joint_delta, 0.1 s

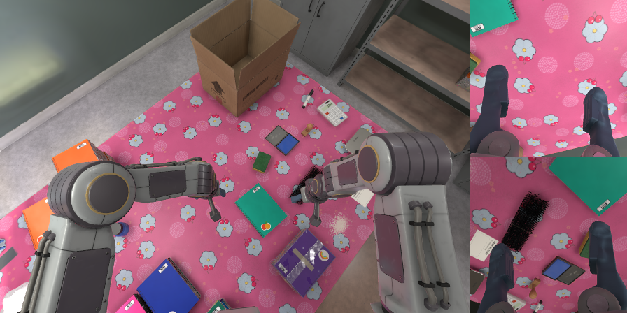R joints 110 4 -6 109 -4 -1 -6, 325 -262 693, 0 0 -100, 0 100 0, 72. L joints 106 -5 35 93 33 -13 7, 363 64 724, 0 0 -100, 0 100 0, 72. Torso joints 777. Base. Camera 216 -6 1427, 36 -3 -93, -9 -100 0

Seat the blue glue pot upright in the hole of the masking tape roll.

R499498502501501501502500 L501503499504500503500500 B517474460
